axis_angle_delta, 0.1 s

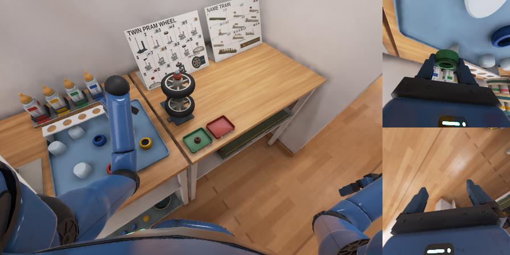R 367 -642 711, 0 0 -100, 0 100 0, 94. L 569 417 876, 29 50 -82, -87 50 0, 52. Base. Head 7 55. Camera 102 8 1447, 57 7 -82, 12 -99 0

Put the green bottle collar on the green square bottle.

right position: 0.0 0.0 0.0
left position: 0.8 2.9 3.8; rotation: 0.01 0.03 -1.00 0.5; gripper: 4.3
base: 0.0 0.0 0.0
